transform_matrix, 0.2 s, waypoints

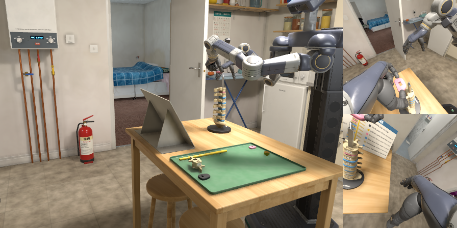R 352 -422 1038, 0 0 -100, 100 0 0, 96, tips 15 -12 123, 21 106 124, 4 106 125, -13 107 122, -28 104 102. L 450 -192 1102, -45 -11 -88, -24 97 0, 22, tips 17 -21 107, 17 -71 108, 6 -45 63, -10 -42 56, -22 -42 51. Base. Camera 822 1497 1275, -5 -97 -25, -100 5 1
right matrix: 0.000 1.000 -0.003 0.352 1.000 0.000 0.000 -0.422 0.000 -0.003 -1.000 1.038; gripper: 0.096; thumb: 0.015 -0.012 0.123; index: 0.021 0.106 0.124; middle: 0.004 0.106 0.125; ring: -0.013 0.107 0.122; little: -0.028 0.104 0.102
left matrix: -0.858 -0.238 -0.455 0.450 -0.210 0.971 -0.113 -0.192 0.469 -0.002 -0.883 1.102; gripper: 0.022; thumb: 0.017 -0.021 0.107; index: 0.017 -0.071 0.108; middle: 0.006 -0.045 0.063; ring: -0.010 -0.042 0.056; little: -0.022 -0.042 0.051
base: 0.000 0.000 0.000

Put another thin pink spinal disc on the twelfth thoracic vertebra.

right matrix: 0.000 1.000 -0.001 0.352 1.000 0.000 0.000 -0.422 0.000 -0.001 -1.000 1.038
left matrix: -0.860 -0.247 -0.447 0.444 -0.217 0.969 -0.118 -0.194 0.462 -0.004 -0.887 1.101; gripper: 0.007; thumb: 0.018 -0.031 0.104; index: 0.019 -0.060 0.104; ring: -0.011 -0.042 0.056
